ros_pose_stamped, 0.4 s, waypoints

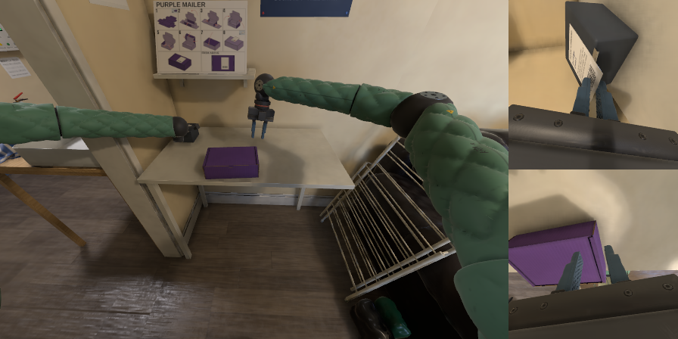R 863 25 130, -18 12 -98, 11 -98 -14, 35. L 974 456 82, 76 42 -50, -55 0 -84, 11. Base. Camera 151 7 494, 78 4 -62, 5 -100 0
right_pose: {position: {x: 0.8632, y: 0.0253, z: 0.1304}, orientation: {x: -0.992, y: -0.059, z: 0.089, w: 0.063}}
right_gripper: {position: 0.0347}
left_pose: {position: {x: 0.9742, y: 0.4560, z: 0.0818}, orientation: {x: -0.681, y: 0.534, z: -0.195, w: 0.462}}
left_gripper: {position: 0.0106}
base: {forward: 0.0000, left: 0.0000, turn_left: 0.000}

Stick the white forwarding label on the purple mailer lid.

right_pose: {position: {x: 0.8630, y: 0.0252, z: 0.1307}, orientation: {x: -0.992, y: -0.059, z: 0.089, w: 0.063}}
left_pose: {position: {x: 0.9719, y: 0.4562, z: 0.0868}, orientation: {x: -0.681, y: 0.534, z: -0.195, w: 0.462}}
left_gripper: {position: 0.0000}
base: {forward: -0.0001, left: 0.0000, turn_left: 0.000}
